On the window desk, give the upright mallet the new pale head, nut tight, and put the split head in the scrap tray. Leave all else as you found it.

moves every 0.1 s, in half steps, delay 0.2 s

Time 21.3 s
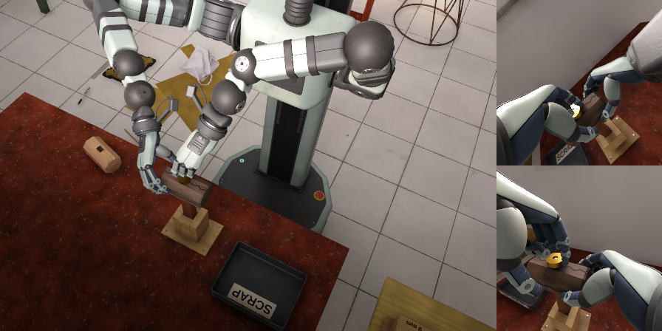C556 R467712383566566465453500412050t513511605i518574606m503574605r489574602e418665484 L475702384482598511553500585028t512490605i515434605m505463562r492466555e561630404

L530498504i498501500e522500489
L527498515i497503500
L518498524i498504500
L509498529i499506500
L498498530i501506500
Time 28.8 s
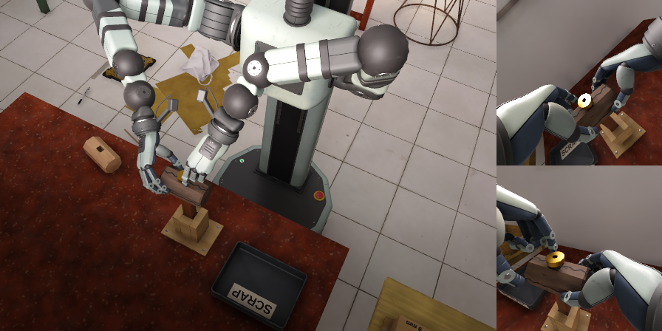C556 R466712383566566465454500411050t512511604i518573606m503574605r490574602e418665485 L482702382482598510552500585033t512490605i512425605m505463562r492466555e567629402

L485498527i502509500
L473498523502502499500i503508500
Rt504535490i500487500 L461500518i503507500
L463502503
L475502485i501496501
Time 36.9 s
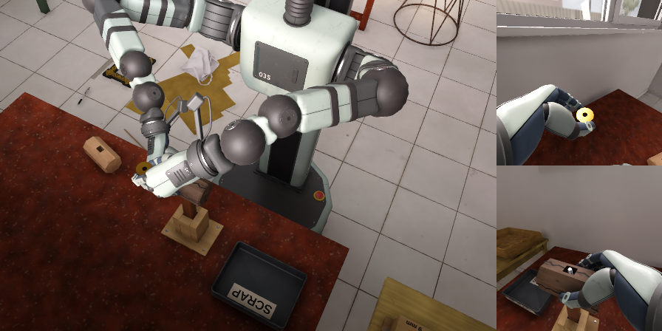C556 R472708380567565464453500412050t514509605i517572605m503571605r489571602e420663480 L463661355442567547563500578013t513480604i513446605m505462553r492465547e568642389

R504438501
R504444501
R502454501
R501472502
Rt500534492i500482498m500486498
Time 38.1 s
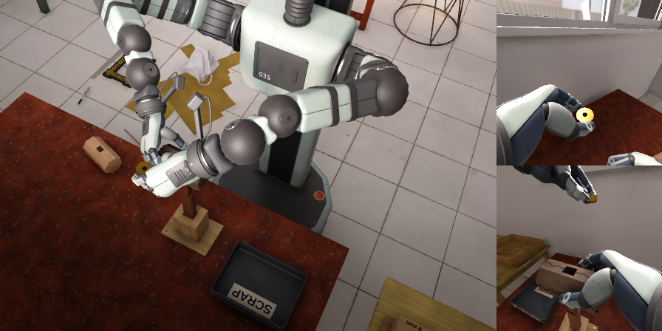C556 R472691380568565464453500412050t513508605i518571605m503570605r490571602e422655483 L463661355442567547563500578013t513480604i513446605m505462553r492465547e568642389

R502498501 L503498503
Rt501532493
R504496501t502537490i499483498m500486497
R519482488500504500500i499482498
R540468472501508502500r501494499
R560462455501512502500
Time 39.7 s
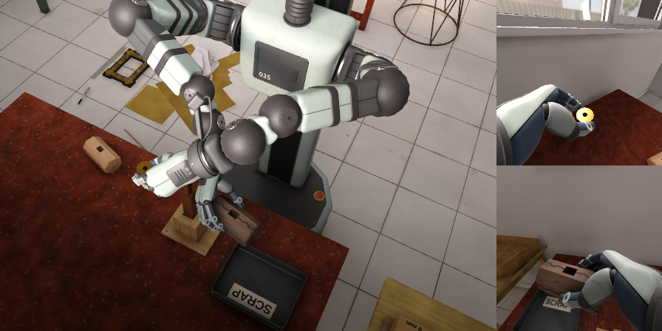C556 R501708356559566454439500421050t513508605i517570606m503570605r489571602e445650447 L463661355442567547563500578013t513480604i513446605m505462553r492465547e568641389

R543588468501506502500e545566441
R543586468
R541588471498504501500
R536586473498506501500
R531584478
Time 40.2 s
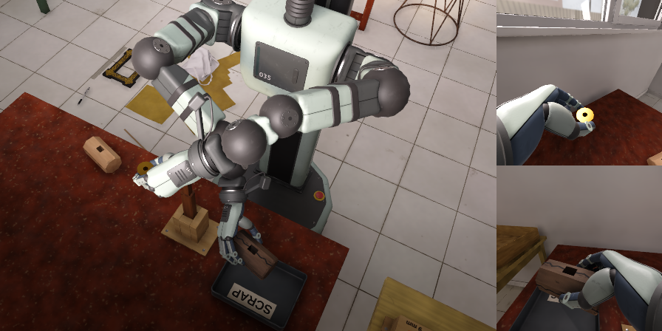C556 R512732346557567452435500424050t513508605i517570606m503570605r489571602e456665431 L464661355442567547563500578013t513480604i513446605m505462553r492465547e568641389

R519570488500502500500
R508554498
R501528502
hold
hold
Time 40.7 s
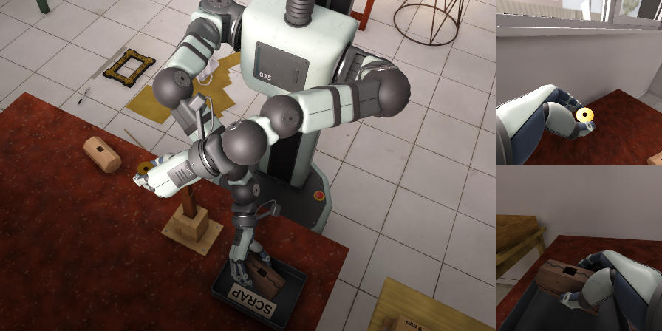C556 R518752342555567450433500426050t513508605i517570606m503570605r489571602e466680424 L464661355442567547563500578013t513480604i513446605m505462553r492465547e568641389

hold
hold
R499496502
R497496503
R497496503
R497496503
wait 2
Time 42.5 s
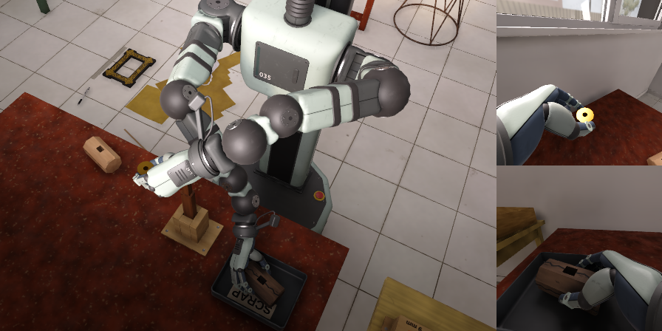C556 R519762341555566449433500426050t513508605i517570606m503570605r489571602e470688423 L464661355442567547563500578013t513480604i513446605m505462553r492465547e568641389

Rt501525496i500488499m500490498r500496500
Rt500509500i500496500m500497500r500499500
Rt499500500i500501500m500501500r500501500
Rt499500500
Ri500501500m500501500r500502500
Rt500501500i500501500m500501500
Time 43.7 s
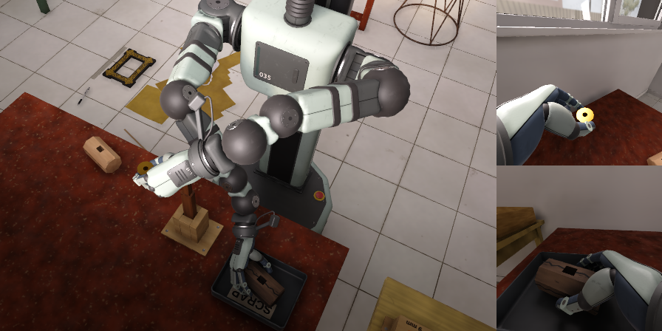C556 R518763341555566450432500426065t513500604i517578606m503577605r489577602e470689423 L464661355442567547563500578013t513480604i513446605m505462553r492465547e568641389

R499436502
R497408505i500502500
R494394508i500499500
R485388513
R480390516
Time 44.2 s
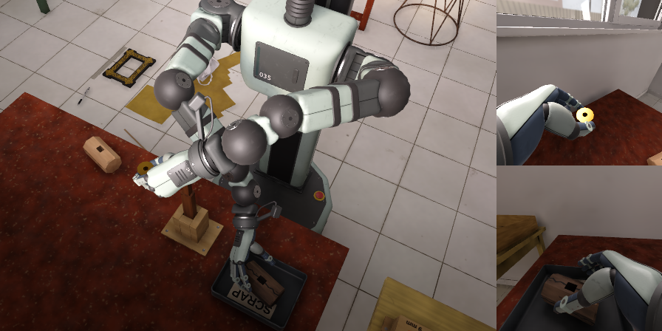C556 R518748341555566449432500426074t513496605i518583606m503582605r489583602e467681424 L464661355442567547563500578013t513480604i513446605m505462553r492465547e568641389

R479390519
R479390521
R479390521e475442535
R477390521
R470392526
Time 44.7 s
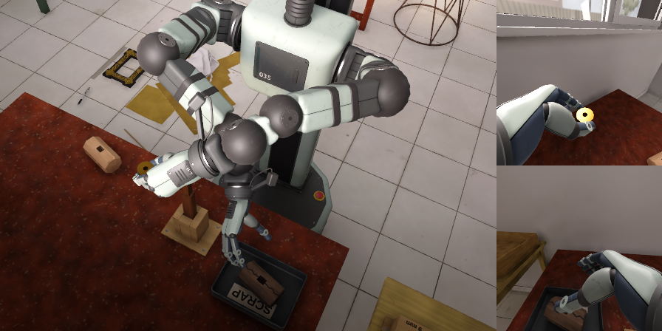C556 R513720345556566449433500426074t513496605i518582606m503582605r489583602e460662431 L464661355442567547563500578013t513480604i513446605m505462553r492465547e568641389

R464398532501500502500
R452412541
R440426551
R427446562e432486572
R418466568
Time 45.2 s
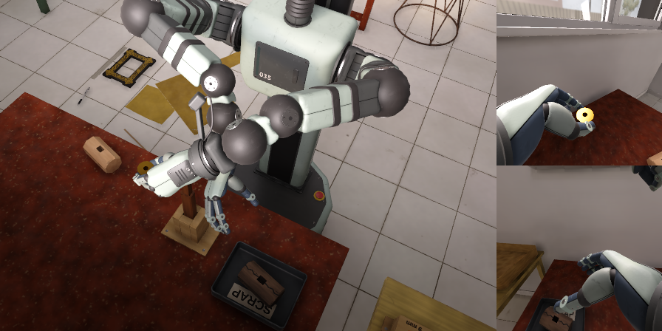C556 R503694354555567450433500426074t513496605i518582606m503582605r489583602e452647444 L464661355442567547563500578013t513480604i513446605m505462553r492465547e568641389

R413484572
R415494573
R415498573
R415500573
R415500573e445546596
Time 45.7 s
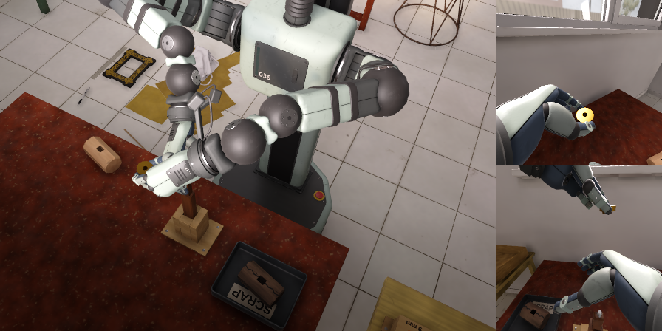C556 R481688371555566449433500426074t513496605i518582606m503582605r489583602e434646465 L463661355442567547563500578013t513480604i513446605m505462553r492465547e568642389

R415498573e453552595
R415498571500502500500e462556597
R415498571
R417500573
R417498573
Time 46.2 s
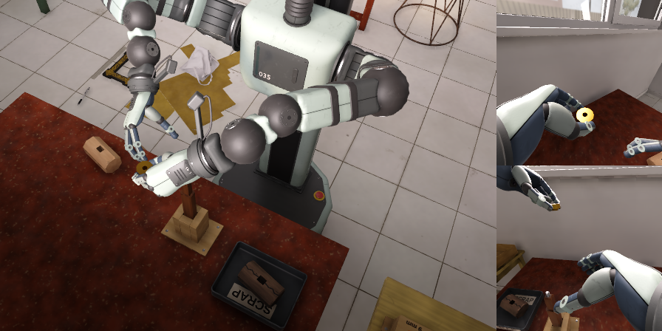C556 R458688390555566449432499427074t513496605i518582606m503582605r489583602e420658492 L463661355442567547563500578013t513480604i513446605m505462553r492465547e568641389

R417498571
R415498571
R417498571
R417500571
R419508570
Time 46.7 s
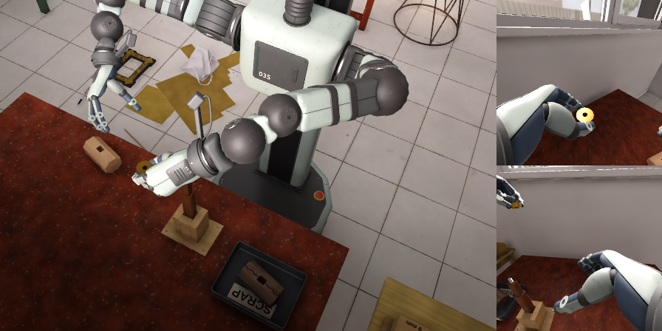C556 R435688409555566449432499427074t513496605i518582606m503582605r489583602e418674515 L463661355442567547563500578013t513480604i513446605m505462553r492465547e568642389

R420518568t500498500i500502500m500502500r500502500
R427540563
R436560557m500502500
R447580547
R460594535
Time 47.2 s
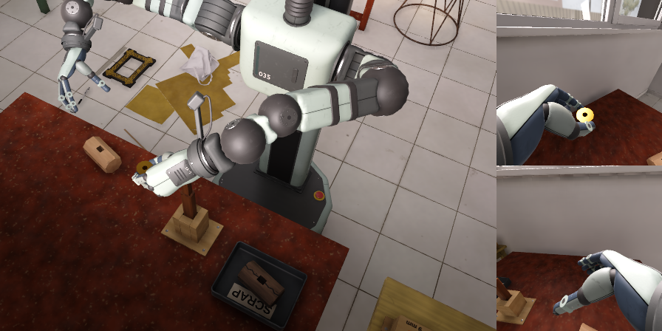C556 R414694427555566449432499427078t513494605i518584606m503584605r489584602e422689527 L463661355442567547563500578013t513480604i513446605m505462553r492465547e568642389

R472602525
R479606521
R482606518500500500500
R482606518
R482606518
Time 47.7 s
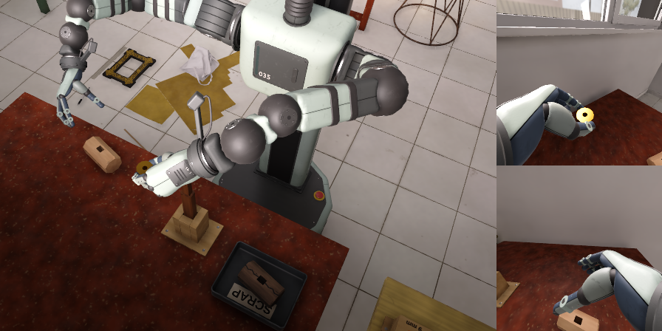C556 R404720434554567449432500427078t513494605i518584606m503584605r489585602e428700534 L463661355442567547563500578013t513480604i513446605m505462553r492465547e568642389

R483602520
R486584517
R489562512
R495532506
hold
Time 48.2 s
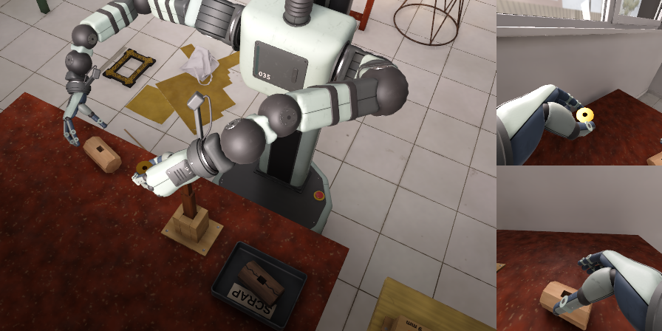C556 R399746439555566449432500427078t513494605i518584606m503584605r489585602e431704537 L463661355442567547563500578013t513480604i513446605m505462553r492465547e568642389

hold
hold
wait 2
R506498498
hold
R504496501
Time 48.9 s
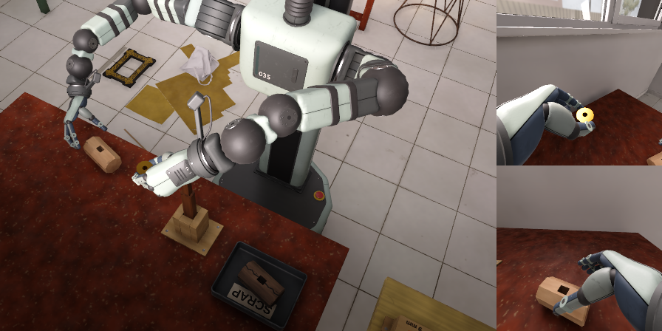C556 R399749439554567449432500427078t513494605i518584606m503584605r489585602e430705537 L463661355442567547563500578013t513480604i513446605m505462553r492465547e568642389

hold
hold
R512520497500502500500t500501500i500499500m500499500r500499500
R519540494500504500500t500503501r500496500
R521554492t500515502i500492501m500496500r500495500
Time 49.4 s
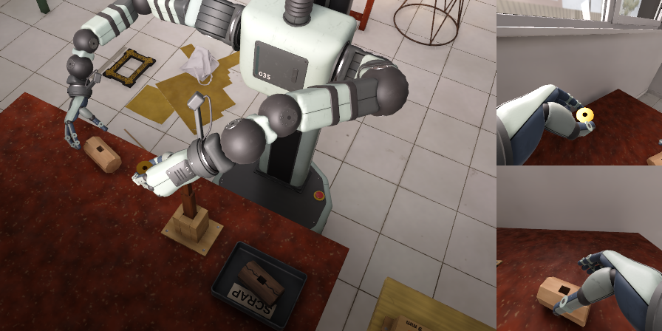C556 R399749439554567449432499427078t513494605i518584606m503584605r489585602e431705537 L463661355442567547563500578013t513480604i513446605m505462553r492465547e568642389

R516554491500502500500t500502500i500499500m500498500r500499500
R511546495t500500499i500498500m500495500r500497500
R506532498i500499499m500495500r500497500
R502516501t500500499
Rt500502500i500498500
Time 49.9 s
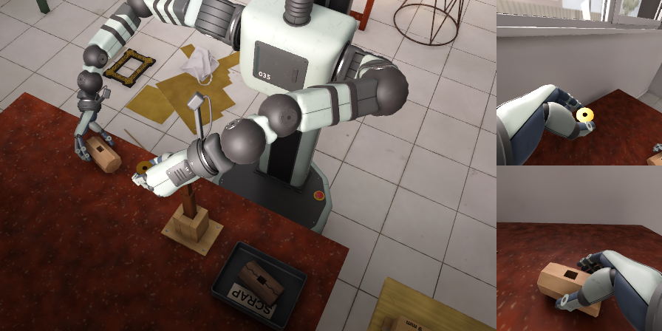C556 R403762436554566448430500428068t513500605i518580606m503580605r489580602e430706536 L463661355442567547563500578013t513480604i513446605m505462553r492465547e568642389

Rt500510501i500495501m500497500
Rt500521499i500489500m500493499r500495500
Rt499499499i500499499m500498499r500497500
R502498501t499492499i500505499m500499500r500495500
Rt501508499i500496500m500496500r500495500
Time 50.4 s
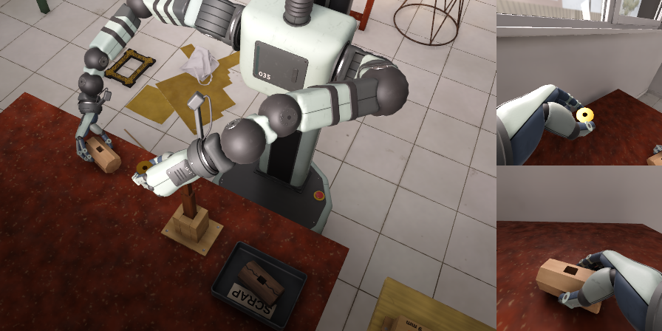C556 R403764436554567448430500428053t513509605i518573606m503574605r489575602e430707535 L463661355442567547563500578013t513480604i513446605m505462553r492465547e568642389

Rt502527496i500485499m500490499r500495500
Rt503537492i500479498m500488498r500496500
Rm500488498r501494499
Rt502535490i499479497m501485497
hold
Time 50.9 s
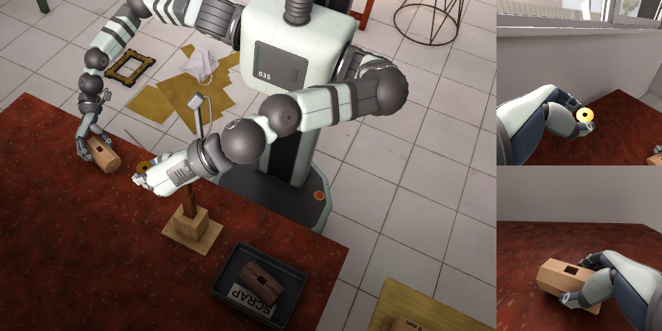C556 R403764437554567448430500428050t513509605i518572605m503572605r489572602e430707535 L463661355442567547563500578013t513480604i513446605m505462553r492465547e568642389

R502494501r500494500
R502488501t501536490i500480497
R502476501
R502462501
R504454501t501535491i500481498m500486498
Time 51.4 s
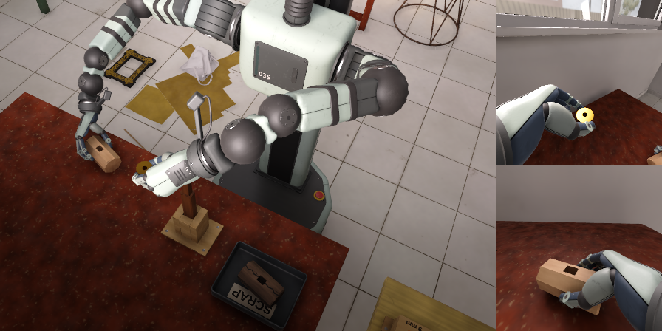C556 R403763437554567448430500428050t514509605i517571605m503571605r489571602e430707535 L463661355442567547563500578013t513480604i513446605m505462553r492465547e568642389

R502452501t501534492m500487498
R502468501
R502486501t500532492i500483498
hold
hold
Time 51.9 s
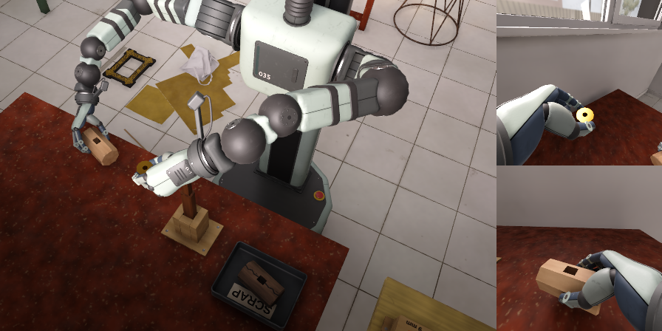C556 R403754437553567448430500428050t513508605i517571606m503571605r489571602e431705537 L463661355442567547563500578013t513480604i513446605m505462553r492465547e568642389

R509466495t501533492
R517434489500498500500
R527410479500494500500
R536400473500492500500
R541394469498492501500
R541394469498494501500
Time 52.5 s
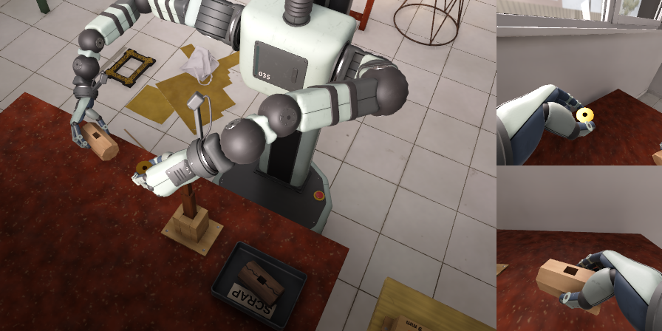C556 R406743434554566449431500427050t513508605i517571605m503571605r489571602e431704537 L463661355442567547563500578013t513480604i513446605m505462553r492465547e568642389

R541396469498494501500
R540396467500492500500
R542396467500492500500
R544396466498492501500
R551402462498492501500
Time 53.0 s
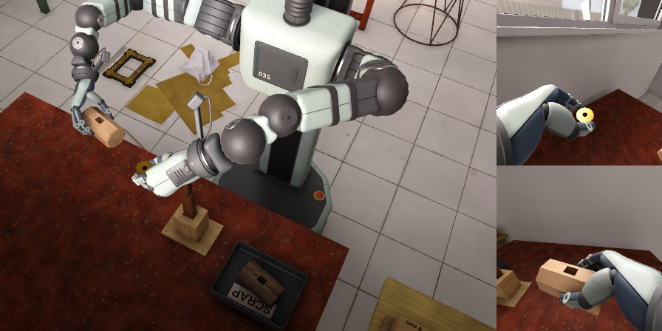C556 R416716426558566452436500423050t513508605i517571605m503571605r489571602e425697532 L463661355442567547563500578013t513480604i513446605m505462553r492465547e568642389

R558410456500492500500
R568426448500492500500
R576440440498490501500
R583460434498490501500
R588476432498492501500
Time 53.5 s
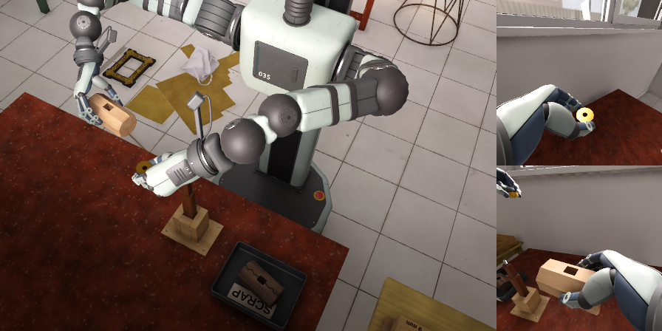C556 R430693415561566456442499419050t513508605i517571605m503571605r489571602e420682521 L463661355442567547563500578013t513480604i513446605m505462553r492465547e568642389

R590488431498492501500
R590496429498492501500
R590498429498492501500t500532492m501487498
R590498429498492499500
R586500433498492499500
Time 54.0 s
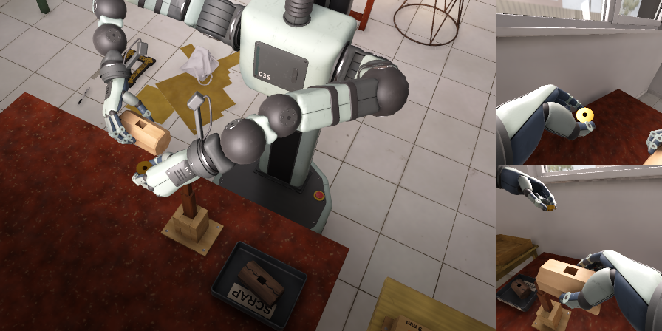C556 R452687396564566461449498414050t513508605i517571605m503571605r489571602e418665504 L463661355442567547563500578013t513480604i513446605m505462553r492465547e568642389

R580506439498492501500
R553520461
R525532484500498500500
R506524498
R501508504
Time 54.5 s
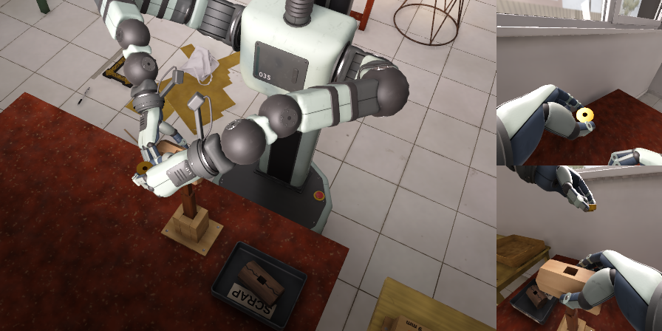C556 R472689380566566465455497411050t512508604i518571605m503571605r489571602e422655483 L463661355442567547563500578013t513480604i513446605m505462553r492465547e568641389

hold
hold
hold
hold
R501498502
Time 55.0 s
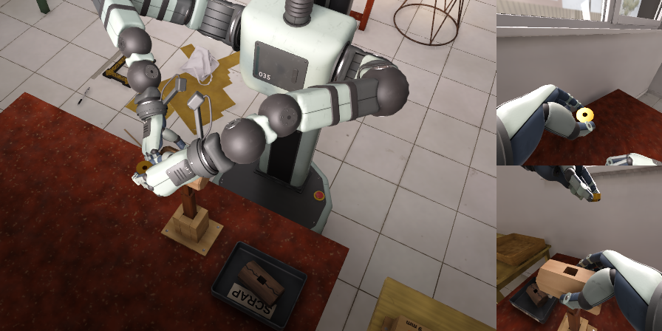C556 R473693380567566465455498411050t512508604i518571605m503571605r489571602e422657482 L463661355442567547563500578013t513480604i513446605m505462553r492465547e568641389

hold
hold
Rt502532493
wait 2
R502500501
R503502503502502501500
R503506503
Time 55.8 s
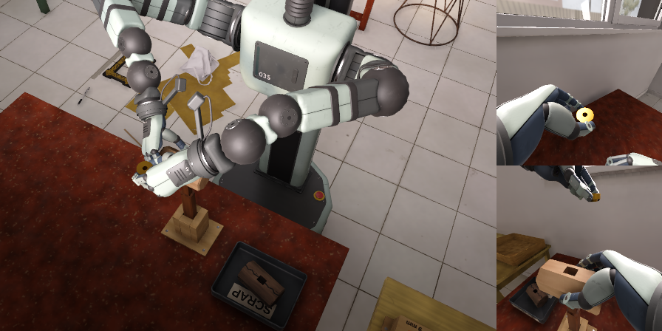C556 R473693379567566465455498411050t512508605i518571605m503571605r489571602e422657482 L463661355442567547563500578013t513480604i513446605m505462553r492465547e568641389

R505506503502502499500
R502510501
R502510501
R502510501
R502508501
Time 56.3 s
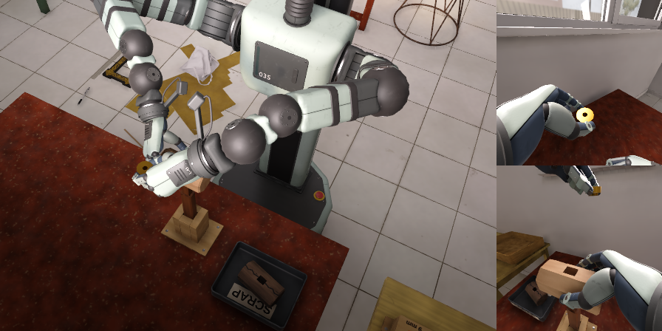C556 R473695380566566465454499411050t512508605i518571605m503571605r489571602e422657482 L463661355442567547563500578013t513480604i513446605m505462553r492465547e568641389

R502508501
R503508503
R501510504
R501510502
R502510501
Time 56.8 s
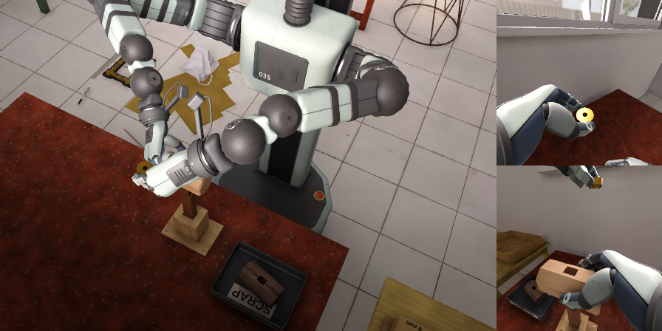C556 R473698380566566465454499411050t512508605i518571605m503571605r489571602e422658481 L463661355442567547563500578013t513480604i513446605m505462553r492465547e568641389

R502508501t503533492i499484498
R503510503
R503510503
R502510501
R502508501t502534492i500483498m501487497
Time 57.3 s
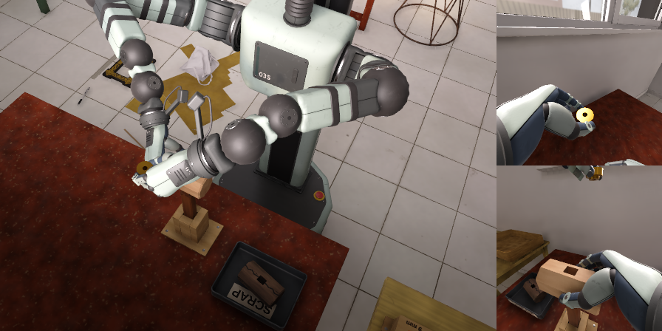C556 R473701380566566465454499411050t513508605i517571605m503571605r489571602e421659481 L463661355442567547563500578013t513480604i513446605m505462553r492465547e568641389

R502508501
R502508501
R502510501
R502510501
R502510501
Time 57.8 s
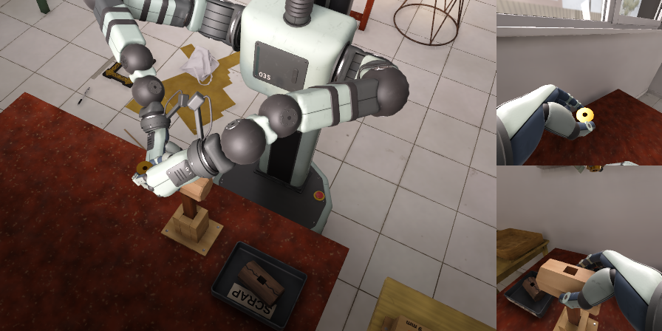C556 R473704380566566465454499411050t513508605i517571605m503570605r489571602e421661480 L463661355442567547563500578013t513480604i513446605m505462553r492465547e568641389

R501510502e496514495
R501508504t501534492r501495499
R503508503
R502508501
R502510501
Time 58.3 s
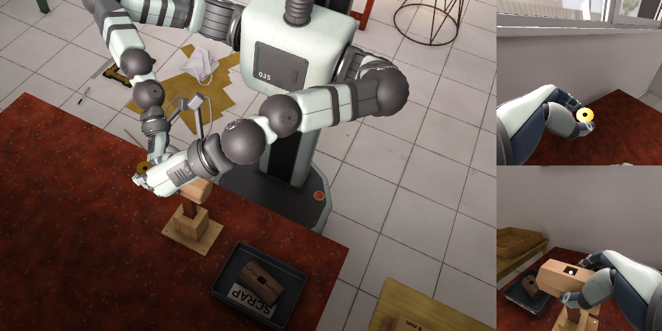C556 R473708380566566465454499411050t513508605i517571605m503570605r489570602e420663480 L463661355442567547563500578013t513480604i513446605m505462553r492465547e568642389

R502510501
R502510501
R502510501
R502508501
R503506503
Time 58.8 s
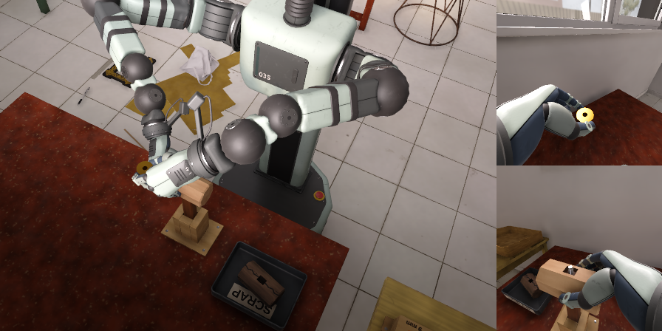C556 R473711380566566465454499411050t513508605i517571605m503570605r489570602e420664479 L463661355442567547563500578013t513480604i513446605m505462553r492465547e568641389

hold
Rt500534492
R502498501
hold
hold
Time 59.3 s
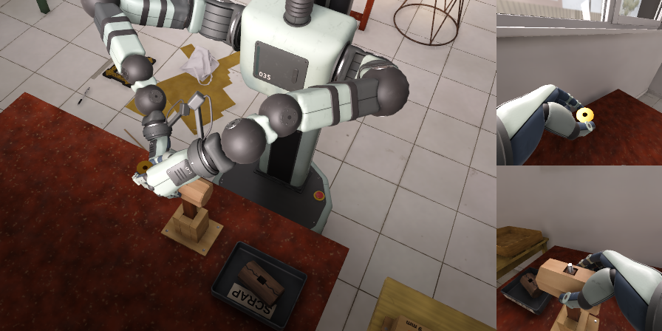C556 R473712380566566464454499411050t513508605i517571605m504570605r490571602e419665479 L463661355442567547563500578013t513480604i513446605m505462553r492465547e568642389

R502498501
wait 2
Rt499520498i500490500m500493499r500497500 L511520517
Rt500502500i500499500m500499500r500499500 L520544534499500498500
Rt500499500i500501500m500501500r500501500 L529564548498500499500
R501498504 L533574555497500497500
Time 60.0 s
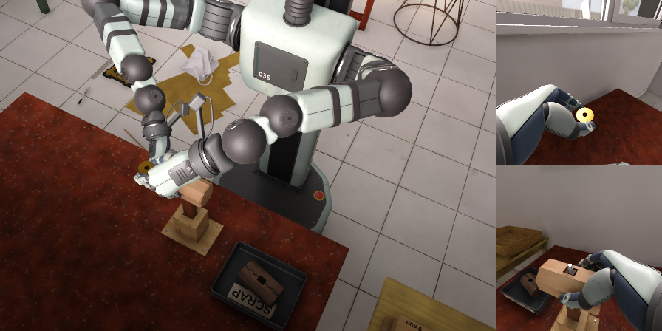C556 R473711380566566465454499411051t513507605i518571606m503571605r489571602e419665479 L464664358443567547563500577013t513480604i513446605m505462553r492465547e570642389

R492500507i500501500m500501500r500501500 L534582559
R479500513501502502500t500498500i500504500m500503500r500504500 L532582559499502496500
R472502517502502501500t500495500i500506500m500506500r500505500 L530584558
R474502518502502499500t499500500i500499500m500498500r500498500 L527580555497502497500t503479494r500499499
Rt499500500i500493500m500495500r500495500 L520568538
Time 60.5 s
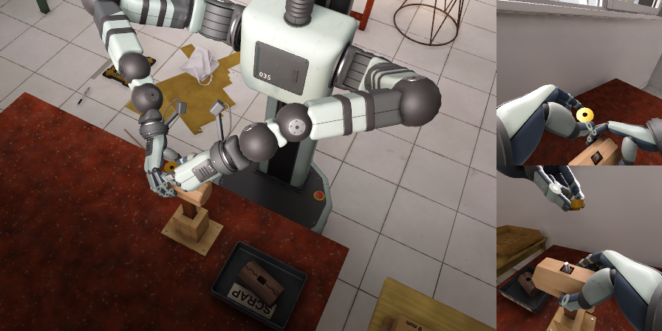C556 R470712381565567464453499412057t513504605i518574606m503574605r489574602e419665481 L472684371445570546564500577013t513480604i513446605m505462553r492465547e582643386

R497500505t500499500i500490500m500495500 L511552517
Rt500499500i500497500m500495500r500495500 L506530505
Rt501508500i500499500m500499500
Rt501523498i500492499m500496499
Rt502535494i500483497m500492498
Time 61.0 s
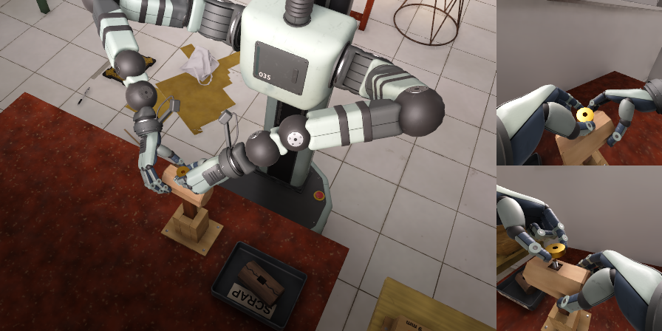C556 R467712383566567465453500412055t512502605i518570606m503570605r489569602e418666485 L475698378446571545564500577013t513480605i513445605m505462553r492464547e585647383

Rt502535493i499480497m500489498r500494499
Rt502536491i499477495m500486497
hold
Ri500478496r501494499
hold
hold
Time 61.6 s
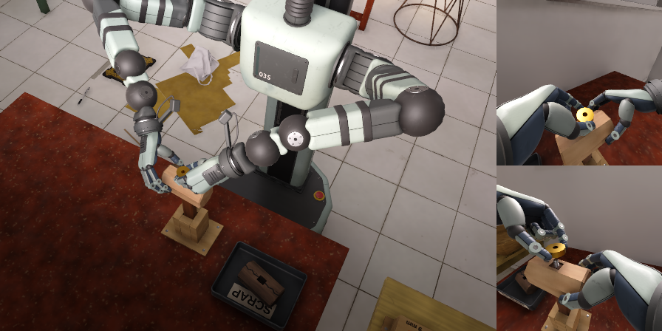C556 R467712383566567465453500412050t513507605i517569605m503569605r489567602e418666485 L475698378446571545564500577013t513480605i513445605m505462553r492464546e585647383

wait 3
L505502503
L507506504
Rt501535492 L507508504
L505506503
L502506501
L502508501
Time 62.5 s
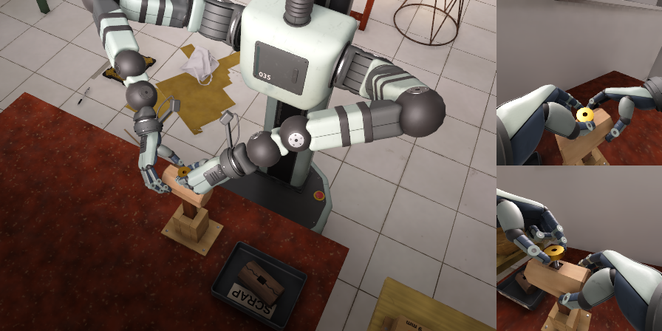C556 R467712383566567465453500412050t513506605i518569605m503569605r489567602e418666485 L476699378446571545564500577013t513480605i513445605m505462553r492464546e586648383

Ri499480497m501488498r501495500
hold
hold
L502502501
L502504501t501480494
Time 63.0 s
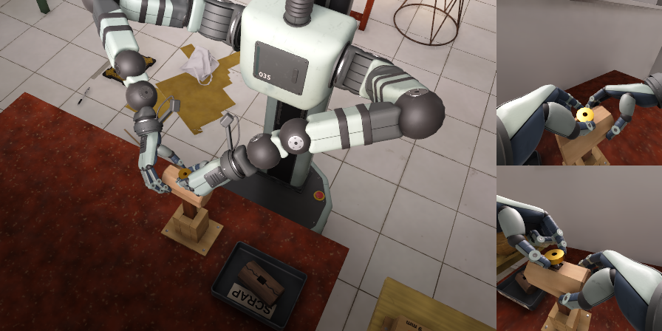C556 R467712383566567465453500412050t513507605i517569605m504569605r489567602e418666485 L476701378446571545564500577013t514480605i513445605m505462553r492464546e585648382

L502506501
Lt500484496i502515495
L501500502t501495499i501505499
Lt501500500i500499500
Lt501500500
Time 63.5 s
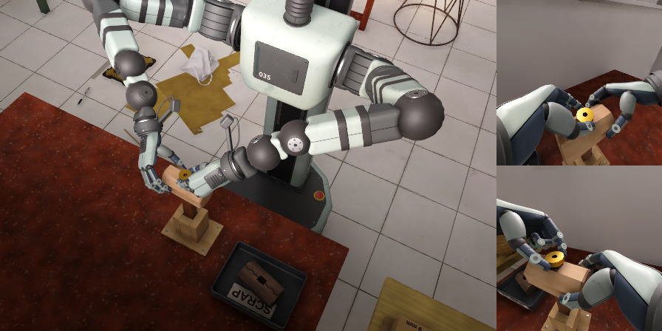C556 R467712383566567465453500412050t513507605i517569605m504569605r489567602e418666484 L476702378446571545564500577014t513481605i513445605m505462553r492464546e585649382

Lt501500500i500499500
R502498501 Lt500501500i500499500
Lt500502500i500497500
Li500498500
hold
Lt500499500i500499500m500501503r500501502
L502498501499498498500t499500500i500497500m500501506r500502505
L503498503493496490500t500503500i500494500m500501506r500502506
Rt500534492i500480496r501494499 L502496506486494481500t500507499i500491500m500500505r500502505
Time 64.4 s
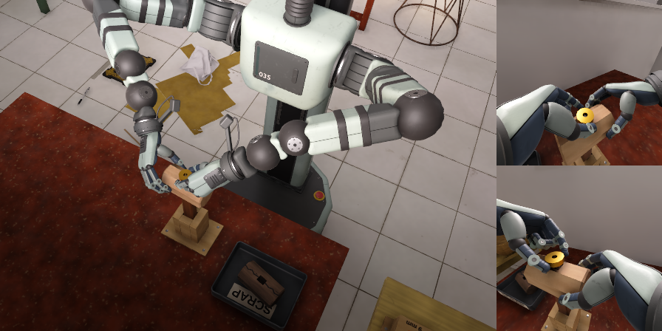C556 R467712383566567465453500412050t513507605i517569605m504569605r489567602e418666484 L475702378446571545564500577019t513484605i513441605m505463554r492464547e585649382

L500494508482494476500t500506500m500500503r500501504e462462528
L498494507480494475500m500500502e457462532
L500494506479492473500m500500502
L501494504480492475500m500500501
L502496506482492474500
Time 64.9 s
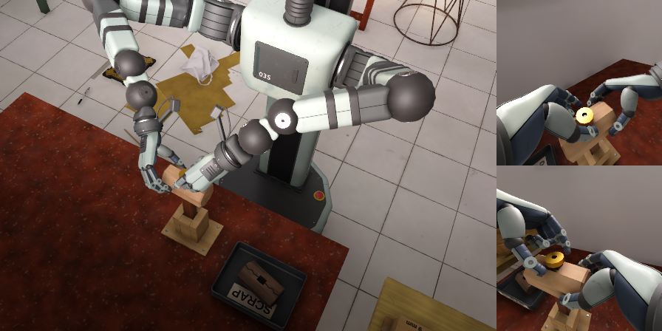C556 R467712383566567465453500412050t512506604i518569605m504569605r490567602e418666484 L476702379456583534560499580029t513490605i513432605m505464561r492467554e578641388

L500496506482492474500r500500501
Rt501534493i500482497m500489498 L500496506480492475500
L500496506482494476500
L501498504489496484500
Rt501533493
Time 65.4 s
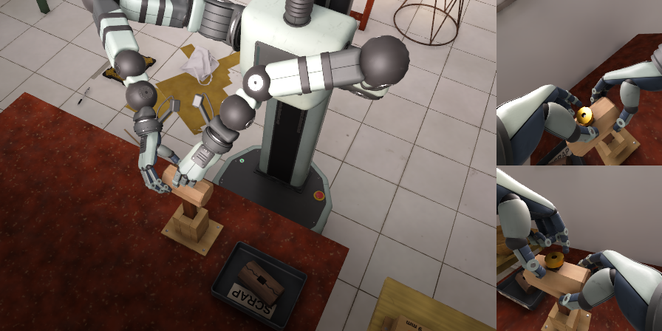C556 R467712383566567465453500412050t512506604i518569605m504569605r490567602e418666484 L476701379476596516554500584030t513490605i513432605m505464562r492467555e566632400

hold
hold
hold
hold
L503498524
